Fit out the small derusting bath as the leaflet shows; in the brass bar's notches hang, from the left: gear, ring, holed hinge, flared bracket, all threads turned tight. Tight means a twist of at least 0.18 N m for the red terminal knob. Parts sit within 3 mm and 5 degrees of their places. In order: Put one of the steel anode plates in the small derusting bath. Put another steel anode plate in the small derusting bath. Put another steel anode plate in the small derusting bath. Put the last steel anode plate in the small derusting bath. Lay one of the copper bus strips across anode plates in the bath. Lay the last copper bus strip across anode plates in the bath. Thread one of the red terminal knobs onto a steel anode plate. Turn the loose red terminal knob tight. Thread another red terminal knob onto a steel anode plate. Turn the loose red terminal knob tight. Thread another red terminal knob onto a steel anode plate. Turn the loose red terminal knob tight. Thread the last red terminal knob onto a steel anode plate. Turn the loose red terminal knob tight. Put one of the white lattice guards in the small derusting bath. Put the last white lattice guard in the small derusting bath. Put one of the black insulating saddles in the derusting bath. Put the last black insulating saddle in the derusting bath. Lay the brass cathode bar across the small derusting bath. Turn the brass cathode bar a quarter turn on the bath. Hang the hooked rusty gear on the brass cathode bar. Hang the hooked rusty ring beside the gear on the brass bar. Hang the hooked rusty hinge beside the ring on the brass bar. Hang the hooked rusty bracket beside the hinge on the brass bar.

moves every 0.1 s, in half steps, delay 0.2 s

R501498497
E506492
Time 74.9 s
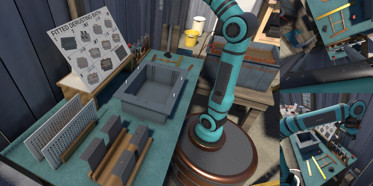C540 R543572552500600500449500414110

E517474
E528459
E528458
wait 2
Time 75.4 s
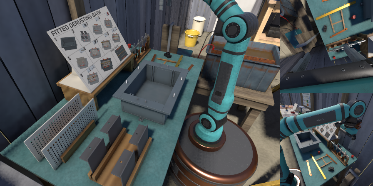C540 R543572552500600500449500414110

hold
hold
hold
hold
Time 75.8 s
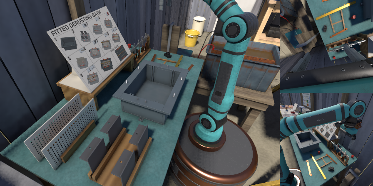C540 R543572552500600500449500414110

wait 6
R503496493
R503494493
hold
hold
hold
hold
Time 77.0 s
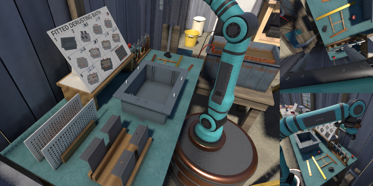C540 R544572552500600500449500414110

E492503
E469510
E436520
E401531
E376539
E365542
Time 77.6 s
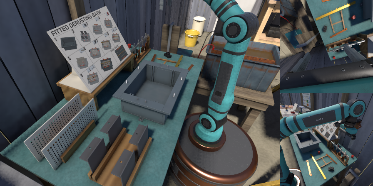C540 R544572552500600500449500414110

E372540
E396532
E433521
hold
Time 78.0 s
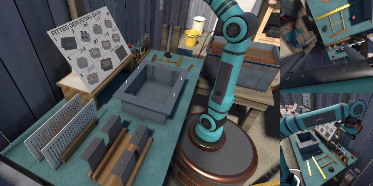C540 R544572552500600500449500414110

hold
hold
hold
hold
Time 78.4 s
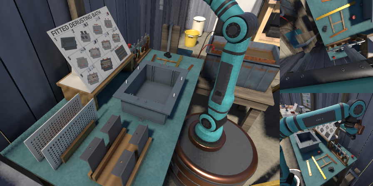C540 R544572552500600500449500414110

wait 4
R499486487500502500500
R496478470500506500500
R489484432500514500500
R484502393500520500500
R478518365500526500500
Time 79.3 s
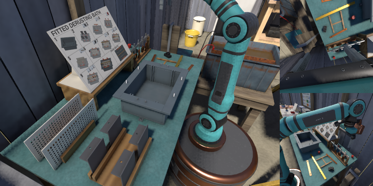C540 R543571551500600500448500415110

R476528350500528500500
R476530347500530500500
R473532346501530502500
R474532346501530502500
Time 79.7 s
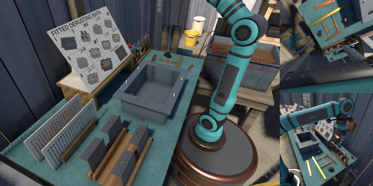C540 R540572534500600500438500421110

R474532345499530501500
R475532344499530501500
R475532345499530501494
R475532344499532502500
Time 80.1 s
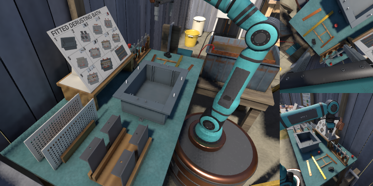C540 R536577511500600501427501432110

R476532346499532502492
R476532346499532502500
R475532346499530502493
R475532345499530502500
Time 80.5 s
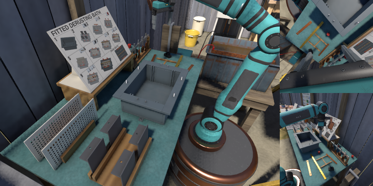C540 R532582488500600501417501445096

R474532344497530501492
R475532344497530501500
R475532346497530501492
R474532345498530499500
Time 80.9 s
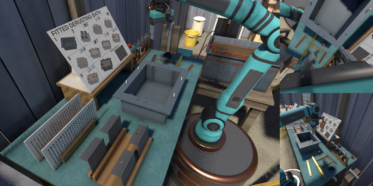C540 R528587465500600501409500459081

R475532346498530499493
R474532345498530499500
R474534346498530501492
R474534344498530501500
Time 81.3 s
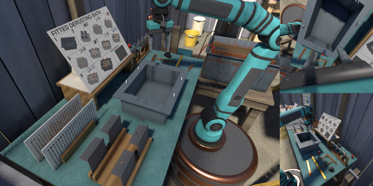C540 R524592442500600501404501473066

R475532345498532502492
R475532345498532500500
R475532344498530500492
R474532344498530500500
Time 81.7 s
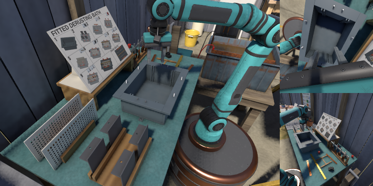C540 R520598419500600501401500489050

R474534343498530500493
R474534344498530500500
R476534345498530500492
R475532346498530500500
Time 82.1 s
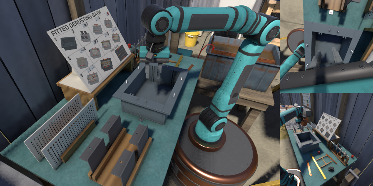C540 R516603396500600501400500505035

R475532346498530500500
R475532344498530500500
R475534346498530500500
R476536349498530500500
